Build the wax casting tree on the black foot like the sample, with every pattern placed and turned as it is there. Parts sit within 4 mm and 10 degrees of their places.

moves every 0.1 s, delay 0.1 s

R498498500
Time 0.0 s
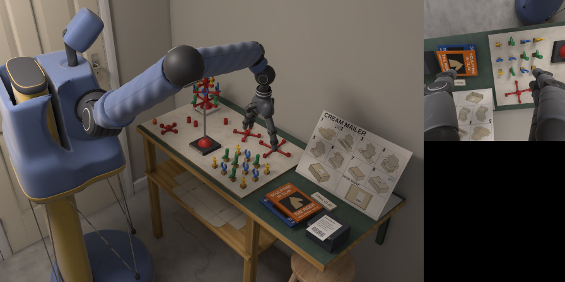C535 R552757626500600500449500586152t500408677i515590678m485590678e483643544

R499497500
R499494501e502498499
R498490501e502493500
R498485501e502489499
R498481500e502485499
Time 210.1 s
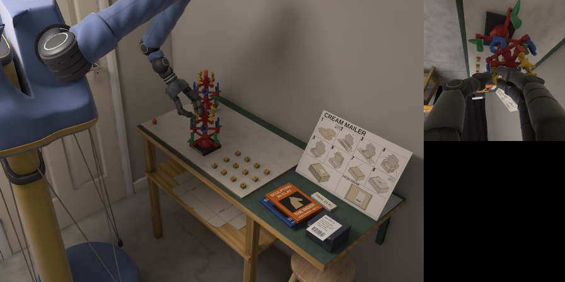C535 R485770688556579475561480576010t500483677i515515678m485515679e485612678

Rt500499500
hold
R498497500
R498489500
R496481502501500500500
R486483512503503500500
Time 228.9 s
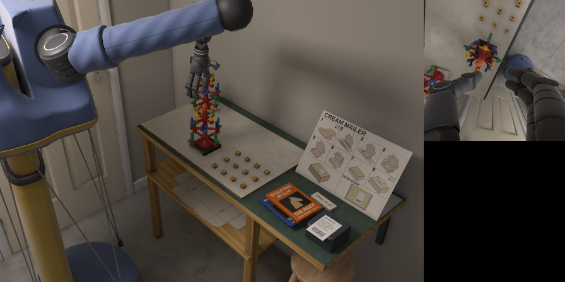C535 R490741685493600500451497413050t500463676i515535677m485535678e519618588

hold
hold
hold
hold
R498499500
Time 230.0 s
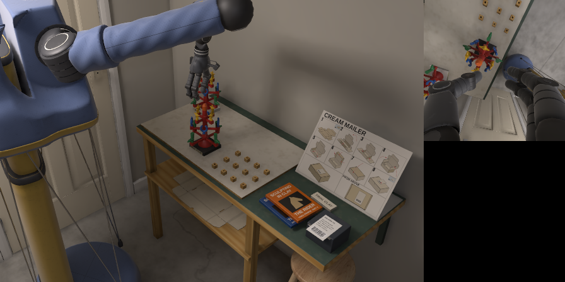C535 R490741685493600500451497413050t500463676i515535677m485535678e519618587

hold
hold
hold
hold
hold
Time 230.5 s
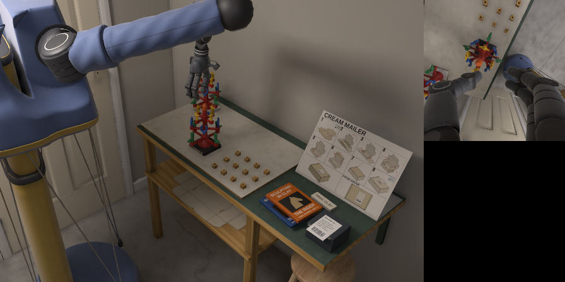C535 R490741685493600500451497413050t500463676i515535677m485535678e519618587

done
